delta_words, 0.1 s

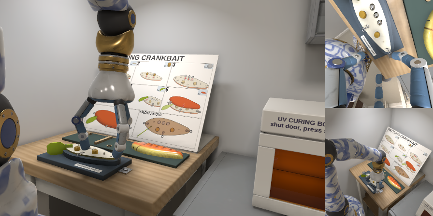R -104 165 467, -5 99 -10, 100 5 6, 71, tips 0 -44 147, 36 21 147, -38 22 147. Camera 229, 1 18 98, 100 -4 0

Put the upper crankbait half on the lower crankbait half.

R right 1 up 8 tipaway 0 open 1t500501500i501501500m500500500
